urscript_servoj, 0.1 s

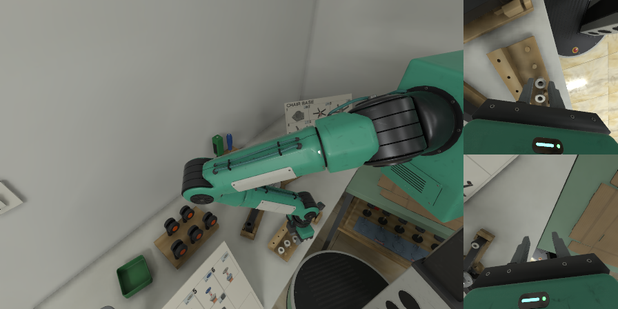R joints 73 47 -107 115 -115 69 101, 452 -207 167, 0 0 -100, -45 -89 0, 47. L joints 45 60 -123 128 17 -60 8, 183 280 40, 0 0 -100, -100 -1 0, 31. Torso joints 807. Base. Camera -168 610 852, 74 -19 -65, -30 -95 -5
servoj([1.2695, 0.8274, -1.8718, 2.0126, -2.0045, 1.2073, 1.7703]) # right
rq_move(146) # right
servoj([0.7851, 1.0534, -2.1426, 2.2295, 0.3012, -1.0523, 0.1413]) # left
rq_move(184) # left
set_torso([0.807])
set_base([0.000, 0.000, 0.0000])

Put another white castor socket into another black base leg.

servoj([0.7867, 1.0528, -2.1423, 2.2267, 0.3049, -1.0495, 0.1390]) # left
rq_move(254) # left
set_base([0.000, 0.000, 0.0002])
